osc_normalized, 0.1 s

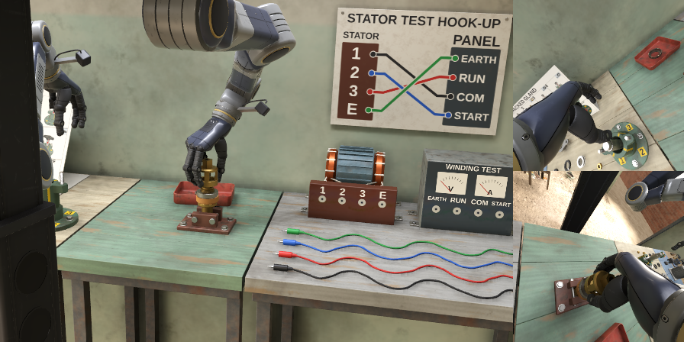R 494 -26 118, 0 0 -100, -91 41 1, 39, tips 15 19 124, 24 73 125, 6 73 126, -10 43 56, -22 42 51. L 398 285 223, 0 0 -100, -97 -23 0, 68, tips 15 -5 124, 24 -88 126, 6 -88 125, -10 -40 66, -22 -39 60. Base. Camera -718 -680 548, 88 39 -28, 41 -91 3

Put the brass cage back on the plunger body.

[0.000, 0.000, -0.018, 0.000, -0.006, 0.099, 0.49, 0.000, 0.000, 0.000, 0.000, 0.000, 0.000, 0.000, 0.000, 0.000, 0.000, 0.000, 0.000, 0.000, 0.000, 0.000, 0.000, 0.000, 0.000, 0.000, 0.000, 0.000, -0.41, 0.000, 0.000, 0.000, 0.000, 0.000, 0.000, 0.000, 0.000, 0.000, 0.000, 0.000, 0.000, 0.000, 0.000, 0.000, 0.000, 0.000, 0.000]
